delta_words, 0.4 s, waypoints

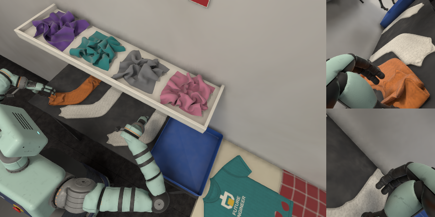R -11 874 337, 3 100 8, 46 -8 88, 43, tips 13 12 104, 18 67 105, 3 68 105. L -549 922 522, 32 95 2, -94 32 -7, 51, tips 13 -8 105, 18 -71 105, 3 -71 105. Base. Camera 1776, 10 89 45, 99 -12 0

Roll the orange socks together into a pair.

R right 0 open 1t500500500i500500500 L right 2 down 28 tipright 3 open 1t500500500i500500500 B500500500
